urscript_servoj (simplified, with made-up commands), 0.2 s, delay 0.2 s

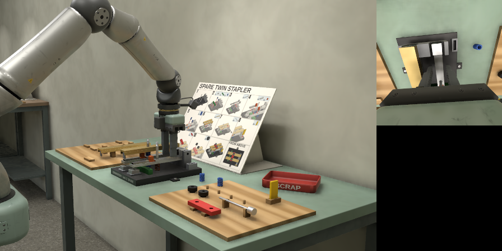R joints 10 42 27 89 -22 55 25, 611 84 73, 0 -1 -100, -1 -100 1, 34. Torso joints 486. Base. Camera -118 -1070 373, 56 81 -16, 82 -57 0
servoj([0.1706, 0.7337, 0.4730, 1.5462, -0.3888, 0.9569, 0.4298])
rq_move(177)
set_torso([0.486])
set_base([0.000, 0.000, 0.0000])

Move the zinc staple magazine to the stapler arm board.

servoj([0.1650, 0.7532, 0.4614, 1.5580, -0.3981, 0.9249, 0.4361])
